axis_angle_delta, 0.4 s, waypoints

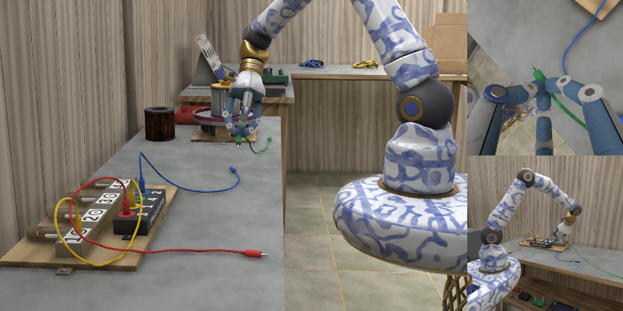R 439 -190 143, 13 51 -85, 20 -85 -48, 1, tips 0 -8 144, 9 3 145, -8 3 145. Base. Camera 353 1152 441, 7 -96 -26, -100 -8 0

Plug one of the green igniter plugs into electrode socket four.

position: 9.4 3.8 4.4; rotation: -0.88 -0.36 0.30 26.4; gripper: 0.0; thumb: 0.0 0.3 -0.2; index: -0.9 -0.3 -0.5; middle: 1.0 -0.4 -0.5
base: 0.0 0.0 0.0
